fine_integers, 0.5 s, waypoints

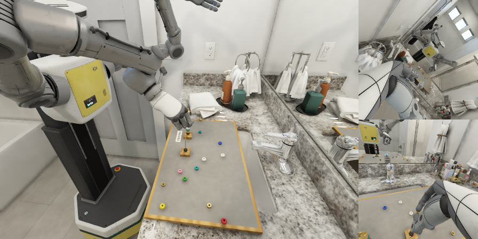R 600 -123 159, 26 32 -91, 82 -58 3, 0, tips 18 40 123, 19 62 124, 7 47 73, -11 45 65. L 609 230 551, 50 -85 -19, -77 -53 35, 104, tips 9 10 133, 25 -112 135, 7 -113 135, -11 -113 131. Base. Camera 717 -609 512, -23 80 -55, 97 26 -2
60007,-12251,15929,-25846,-13490,-5753,0,1786,3995,12285,1931,6187,12374,731,4718,7260,-1061,4475,6494,60933,22956,55112,18359,-6418,12178,10370,877,990,13309,2490,-11247,13484,650,-11254,13532,-1137,-11326,13128,0,0,0

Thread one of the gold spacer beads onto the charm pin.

60082,-12190,10675,-25846,-13484,-5789,40,1792,4323,12169,1977,5884,12224,730,4720,7273,-1059,4474,6504,60857,22932,55151,18354,-6440,12197,10370,877,987,13310,2493,-11248,13484,651,-11251,13532,-1137,-11326,13128,-3,0,0
